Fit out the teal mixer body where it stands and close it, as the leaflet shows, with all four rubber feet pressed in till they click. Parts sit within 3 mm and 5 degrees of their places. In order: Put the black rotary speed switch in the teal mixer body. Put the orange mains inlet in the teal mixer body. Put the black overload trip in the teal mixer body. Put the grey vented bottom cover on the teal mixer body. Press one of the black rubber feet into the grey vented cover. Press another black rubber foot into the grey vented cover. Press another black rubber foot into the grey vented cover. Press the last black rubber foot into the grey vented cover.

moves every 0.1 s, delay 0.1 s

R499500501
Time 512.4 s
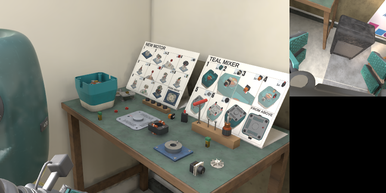C521 R486587342556564552567501426112e353616292

R499498501
R499493501e502490498
R499487500e502483499
R499481501e501477499
R499477501e502474498
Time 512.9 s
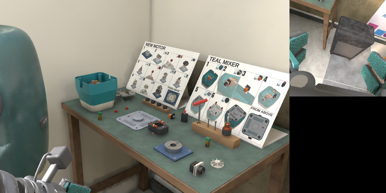C521 R486582342556564552567501426112e353613292

R499472501e504472496
R498475501e504474497
R499479501e503476498
R499480500e502476499
R499478500e502475498
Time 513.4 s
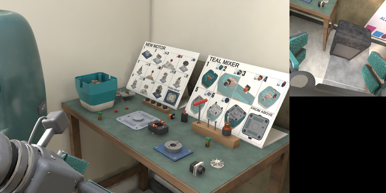C521 R486569342556564552567501426112e354601291

R499479501e502476498
R499480501e502476498
R499480501e502476498
R498480501e502477498
R498482501e502478499
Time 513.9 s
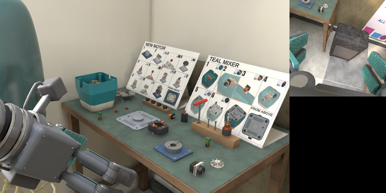C521 R486557342556564552567501426112e354589291

R499482501e502477499
R499483501e501477499
R499488501e500481500
R499495500
hold
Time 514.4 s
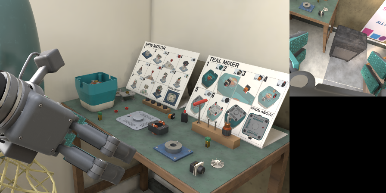C521 R486549342556564552567501426112e353579292

hold
hold
hold
hold
B500500505
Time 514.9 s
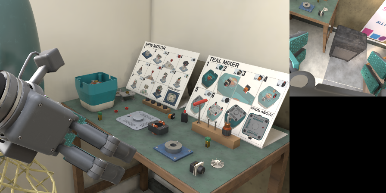C521 R486549342556564552567501426112e353579292

B500500516
B500500528
R500500503 B500500539
B500500549
R500500502 B500500558
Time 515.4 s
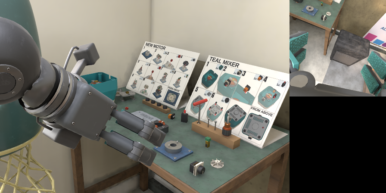C521 R498549354551564557574501433112e367579291

B500500565
B500500571
B500500575
B500500577
B500500577
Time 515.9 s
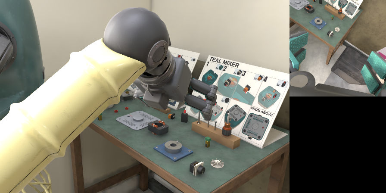C521 R523549391534564568589501455112e411578295

B500500576
B500500572
B500500565
B500500557
B500500549
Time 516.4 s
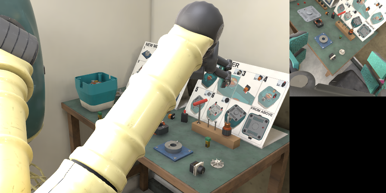C521 R537549434515565575598501480112e456578313

B500500540
R498499499 B500500527
R498499498 B500500514
R498500497
hold
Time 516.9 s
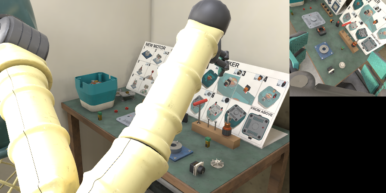C521 R540549452507565576600501491112e475578325

hold
hold
R498502500499498500460 B500500500
R498505500498495500460
R499509500497491500460
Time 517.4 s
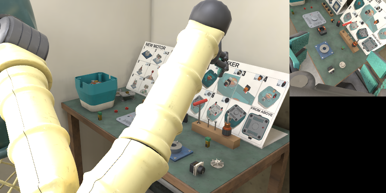C521 R539550452505565576600501493102e475578325

R500513501496488500471
R499516501495485499500
R499517500494483499500
R499518500493483499500
R499518501493483498500
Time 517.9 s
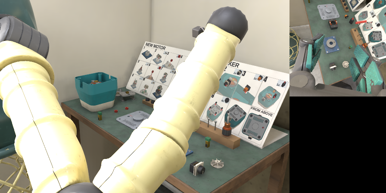C521 R540558452486572568598500519064e481573326

R499518501494483498500
R499518500494483498500
R499517500494483497500
R500517500494483497500
R499517500494483496500
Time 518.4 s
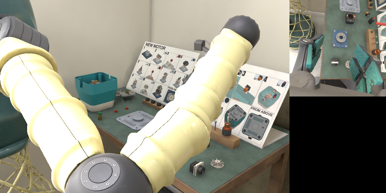C521 R540568453470580552587500550064e489562328

R499518500495483496500
R499518500495482496500
R500517500495483495500
R500517500496483495500
R499517500496483495500
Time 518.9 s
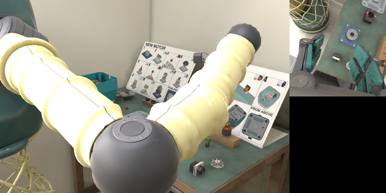C521 R541578453462587533566500575064e498550332

R500517500496483494500
R500518500497483494500
R500517500497483494500
R500517500497483494500
R500517500498483493500
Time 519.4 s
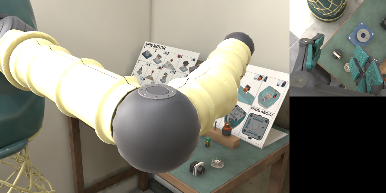C521 R542587453463592515538500593064e505540336

R499517500499483493500
R499517500499483493500
R500517500499483493500
R500518500499483494500
R500518500500483494500
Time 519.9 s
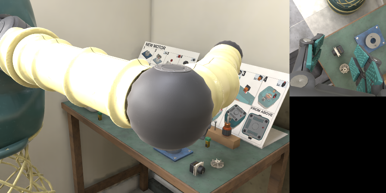C521 R542597453472596502505500600064e509534340

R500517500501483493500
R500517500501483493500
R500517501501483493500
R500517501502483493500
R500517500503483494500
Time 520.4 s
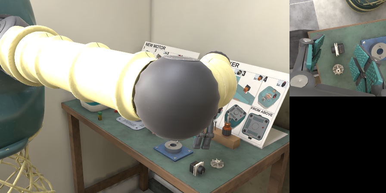C521 R543607454485599496473500596064e512531342

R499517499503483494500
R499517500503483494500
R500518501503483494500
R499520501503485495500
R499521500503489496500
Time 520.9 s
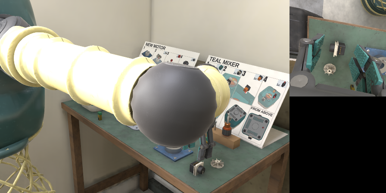C521 R544617454496600498443500582064e511534341

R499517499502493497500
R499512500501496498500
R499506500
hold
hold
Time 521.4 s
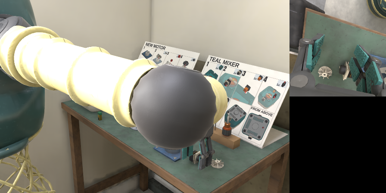C521 R544624454500600500435500576064e511534341

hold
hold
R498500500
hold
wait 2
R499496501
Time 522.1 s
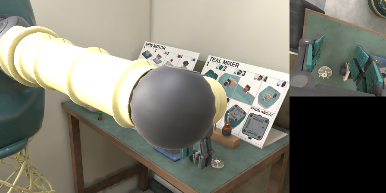C521 R544624454500600500436500576064e510535341

R499491503
R500486510
R501483518
R503486529
R504491535
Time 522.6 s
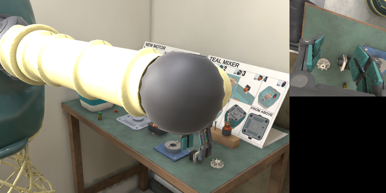C521 R544617460500600500436500576064e514530344

R504501532
R502510524
R500513512
R499510504
R499505500
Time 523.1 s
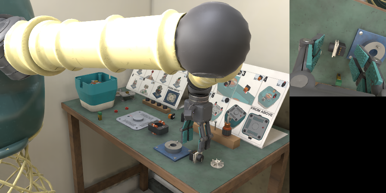C521 R546620473500600499436500576064e526516362

hold
hold
R499504500
R499508501500499500500
R499515501500498500500e507502510
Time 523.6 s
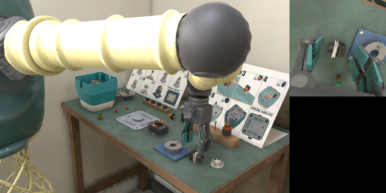C521 R546622473500600500435500576064e527516363

R499520501500498500500
R499521500
R499519500500499500486
R499514500
R499508500
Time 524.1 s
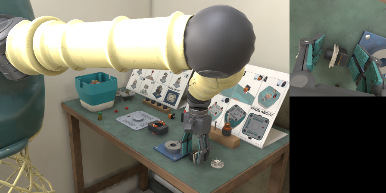C521 R546632474499600499433500574058e530517367

R499504499
hold
hold
R499499500501500499485
hold
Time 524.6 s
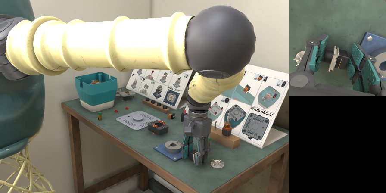C521 R546634474500600500433500574050e530517368

R498500500500500500500
hold
R499500500
R499497500
R499493499
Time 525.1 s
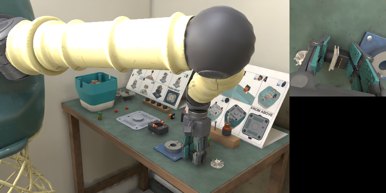C521 R546633474500600500433500574043e530518368

R499488500
R499484500
R499479500
R499479500
R499484500
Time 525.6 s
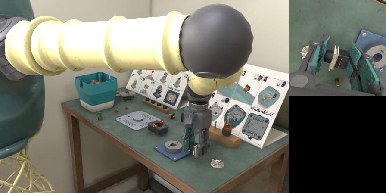C521 R546625474500600500433500574043e528517365

R499490500
hold
hold
hold
hold
R496497503500501500500
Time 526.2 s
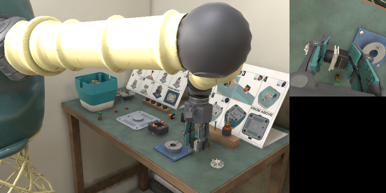C521 R546621474500600500433500574043e527516363

R492494506500503500500
R486490512500506499500
R480487518500509499500
R473485526500511500500
R467485532501513500500e515483533
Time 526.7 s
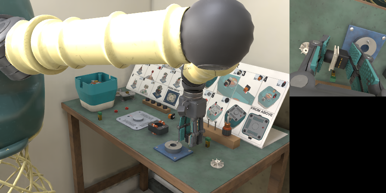C521 R541617479501600500440500580043e529513367

R464485535501515499500e516481540
R463485536501515499500e517480545
R462485537501515500500
R462486538501516500500
R462487538501516500500
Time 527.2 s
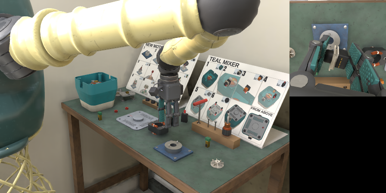C521 R522609498502600501464500593043e537501388

R462487538500516500500
R461487537500515499500e507482559
R461487538501515499500
R461488538501516499500
R462488538501516500500
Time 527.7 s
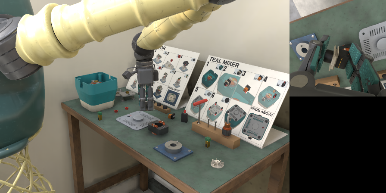C521 R501602518504600500493500600043e541490419

R462488539500515500500
R462488538500515499500
R461489538501516499500e490490558
R461489538501516499500
R462490538500516500500
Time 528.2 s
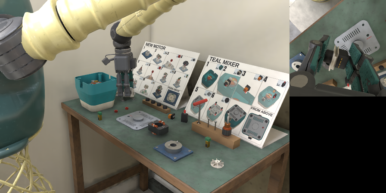C521 R480596539506600499523500597043e536480452

R462490538500515500500
R462490538500515499500
R462490538501516499500
R461491538501516500500
R461492538500515500500
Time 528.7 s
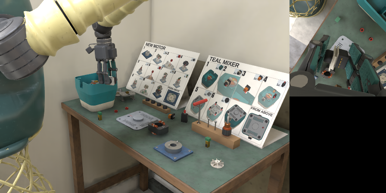C521 R459590560506600496551500586043e524473482

R461493538500515499500
R461493538500515499500
R461494537500514500500
R463497536500512500500
R469504531501507500500
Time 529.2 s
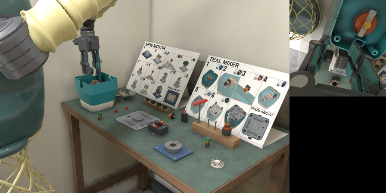C521 R438586581506600493573500568043e507470507

R475510525
R485512514501500500500
R494511504
R499507499
hold
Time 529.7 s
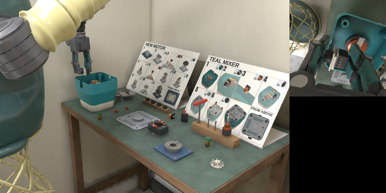C521 R427590592506600493577500564043e497474520

hold
hold
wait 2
R500501499
hold
hold
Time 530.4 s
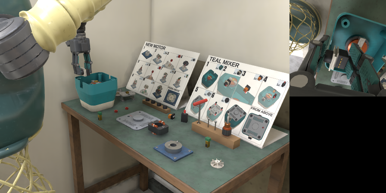C521 R427591592506600493577500564043e498474520

hold
R493505495
R488509492
R491512494
R497512498500499500500
R500511499
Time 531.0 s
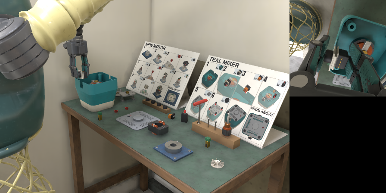C521 R424594589506600493577500564043e496475522

R499510500
R497506501
R497503501501500500500
R499503500503500502500
R500504499505500504500
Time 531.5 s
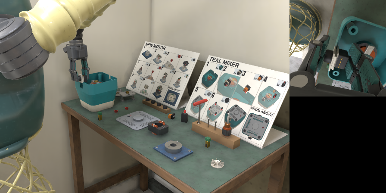C521 R424598590506600494577500564043e496477523

R500503499
hold
hold
hold
R499504499
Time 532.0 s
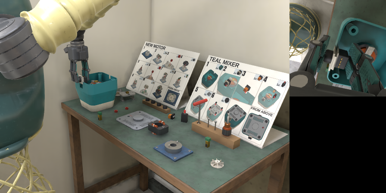C521 R424599590502600498577500564043e499478521

R499509499501500501500
R499514499502500501500
R500516498502501501500
R499513498
R499509499
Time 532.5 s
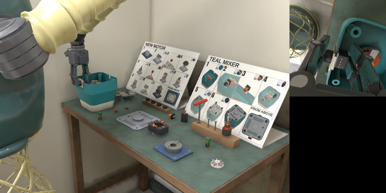C521 R424605590500600500577500564043e500481522

R499504499500500500500
hold
hold
R499504499500500500515
R499504499500500500513
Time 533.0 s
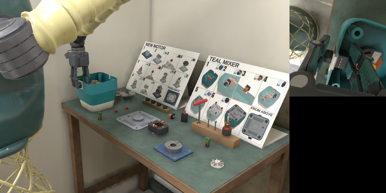C521 R424606590500600500577500564043e500482523

hold
hold
R500497499
R500492499
R499485500
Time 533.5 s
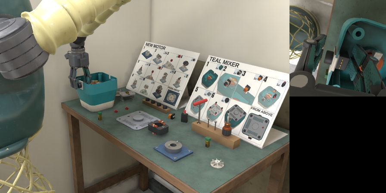C521 R424607589500600500577500564057e500482523

R499476500
R505470498502503501500
R517471495504507503500
R530478492505511504500
R540488490507514505500
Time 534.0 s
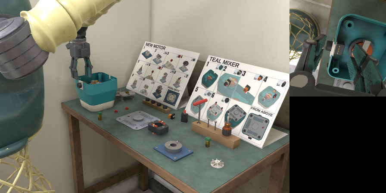C521 R427594589498600503580499560057e504475514

R544496489508515505488
R546500488508515504500
R546502488508515503500
R547504488508515503500
R547506489509515502500
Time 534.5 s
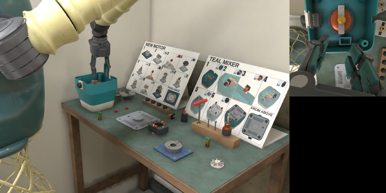C521 R452591583493598519593500536045e520473490

R546507489509515502500
R545508489509516501500
R546509488509516501500
R546509488509515500500
R546510489509515499500
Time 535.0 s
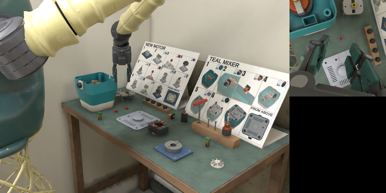C521 R478594577497593537600500507045e530475468

R545512489509515499500
R545514489509515498500
R545515489509515497500
R545516489509516497500
R544518489509516497500
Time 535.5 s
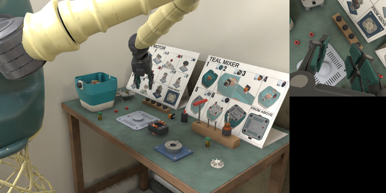C521 R504601572511585551598500479045e540487449

R543521489509515496500
R540523490509515495500
R537525491508514495500
R530526493506511496500
R521527495504508497500
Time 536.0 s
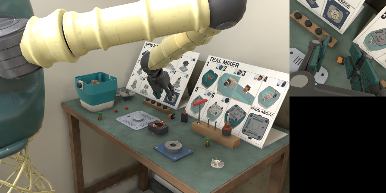C521 R527612566531575558588500452045e547509435

R513523496
R507517498501501499500
R502510499
hold
hold
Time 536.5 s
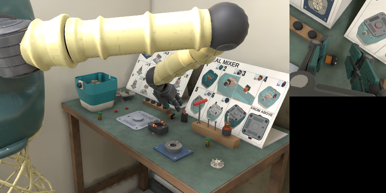C521 R534623564537572559584500446045e549519432

R499500500
hold
hold
R499500500
R499500501
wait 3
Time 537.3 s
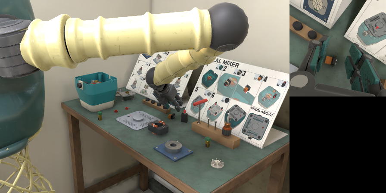C521 R534623565537572559584500446045e549519433

R497504500
R496509501
R497515502
R498518501500500500488
R498516500
R498510500
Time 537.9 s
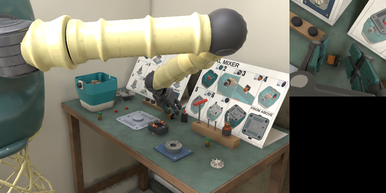C521 R534629566537572558584500446044e549524435

R499504500
hold
R499501499500500499485
hold
hold
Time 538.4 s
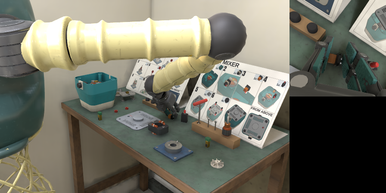C521 R533631566537572559584500446028e549526436

hold
R499500500
R499497500
R499494500
R499488500
R499483500
R499479500
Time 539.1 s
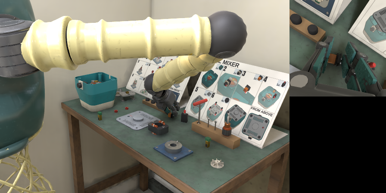C521 R533628566538572559584499446028e549524435

R499479499
R499484499
R499490500
hold
R499499500
